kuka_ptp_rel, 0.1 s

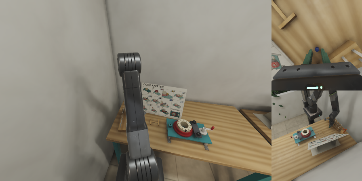R joints -17 46 104 0 30 142, 472 58 858, 0 0 -100, -81 58 0, 29. Torso joints 503. Base. Camera -81 9 1562, 82 8 -57, 10 -100 0

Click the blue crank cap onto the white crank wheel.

PTP_REL {A1 0.01, A2 0.67, A3 -0.09, A4 0.00, A5 -0.58, A6 -0.01}
